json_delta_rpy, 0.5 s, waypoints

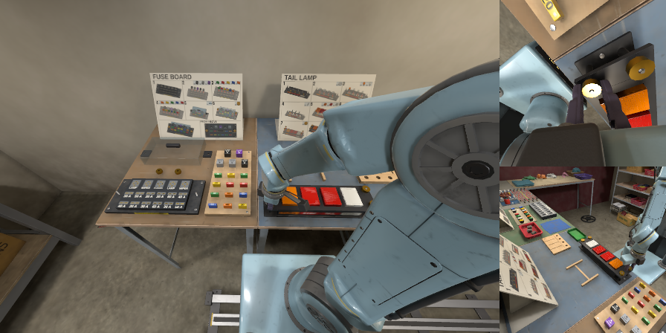R 291 122 71, -1 -1 -100, 95 -30 0, 24. Base. Camera 18 186 576, 66 1 -76, 2 -100 0

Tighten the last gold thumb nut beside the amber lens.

{"arm": {"position": {"x": 9.5, "y": 8.9, "z": -0.1}, "rotation": {"roll": -0.3, "pitch": -0.4, "yaw": -58.4}, "grip": 0.19}, "base": {"forward": 0.0, "left": -0.2, "turn_left": 0.0}}
